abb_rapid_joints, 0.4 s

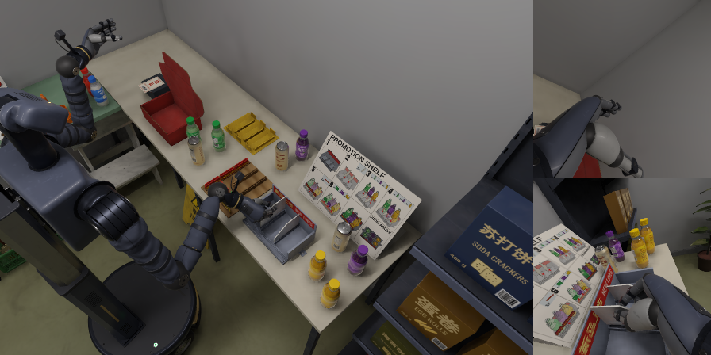R joints 3 19 -6 112 -35 -88 133, 520 -419 112, 78 -23 -58, -33 -94 -6, 0, tips 15 41 124, 17 54 125, 6 45 63, -10 42 56, -22 42 51. L joints 41 24 9 134 8 -85 103, 546 331 543, 92 -40 5, -40 -92 -1, 96, tips 15 12 123, 21 -106 124, 4 -106 125, -13 -107 122, -28 -104 102. Torso joints 758. Base. Camera -70 -867 1272, 47 38 -80, 62 -78 -1
T_ROB_R: MoveAbsJ [3.0,19.4,-5.9,112.4,-35.2,-88.0,133.0], vmax, fine, tool0;
T_ROB_R: g_MoveTo 0.0;
T_ROB_R: Set_thumb [15.1,40.8,124.0];
T_ROB_R: Set_index [17.0,53.7,125.4];
T_ROB_R: Set_middle [6.5,45.4,62.7];
T_ROB_R: Set_ring [-10.5,42.4,55.8];
T_ROB_R: Set_little [-22.1,42.0,50.9];
T_ROB_L: MoveAbsJ [40.6,23.8,8.9,134.4,8.4,-85.0,102.8], vmax, fine, tool0;
T_ROB_L: g_MoveTo 96.0;
T_ROB_L: Set_thumb [15.0,12.0,123.1];
T_ROB_L: Set_index [21.1,-105.6,124.2];
T_ROB_L: Set_middle [4.0,-106.2,125.3];
T_ROB_L: Set_ring [-12.6,-106.9,121.5];
T_ROB_L: Set_little [-28.2,-104.4,102.2];
Set_torso [758.1];
Set_base [0.0,0.0,0.0];

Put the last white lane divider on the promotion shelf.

T_ROB_R: MoveAbsJ [3.0,19.3,-6.9,110.2,-36.2,-87.6,135.0], vmax, fine, tool0;
T_ROB_R: Set_thumb [17.5,50.7,120.4];
T_ROB_R: Set_index [18.5,42.9,121.3];
T_ROB_R: Set_middle [6.5,44.9,62.8];
T_ROB_R: Set_ring [-10.7,42.6,55.7];
T_ROB_R: Set_little [-21.7,41.9,50.7];
T_ROB_L: MoveAbsJ [40.6,23.8,8.9,134.4,8.4,-84.9,102.8], vmax, fine, tool0;
